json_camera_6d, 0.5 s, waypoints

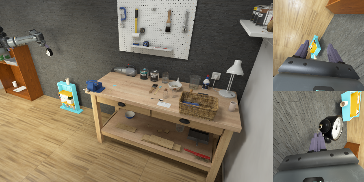R -1281 -636 2399, 35 33 87, -38 91 -19, 3. L -1829 -611 2413, 5 76 65, 12 -65 75, 62. Base. Camera 1812, 0 -87 -50
{"right": {"position": [-1.281, -0.636, 2.399], "rotation": [0.856, 0.263, -0.446, -0.377, 0.906, -0.190], "gripper": 0.003}, "left": {"position": [-1.829, -0.611, 2.413], "rotation": [-0.992, -0.037, 0.124, 0.118, -0.650, 0.751], "gripper": 0.062}, "base": [0.000, 0.000, 0.000]}

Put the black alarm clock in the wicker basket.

{"right": {"position": [-1.279, -0.637, 2.398], "rotation": [0.856, 0.262, -0.446, -0.376, 0.907, -0.189], "gripper": 0.000}, "left": {"position": [-1.827, -0.611, 2.412], "rotation": [-0.992, -0.037, 0.124, 0.118, -0.650, 0.751], "gripper": 0.062}, "base": [-0.006, -0.117, -0.049]}
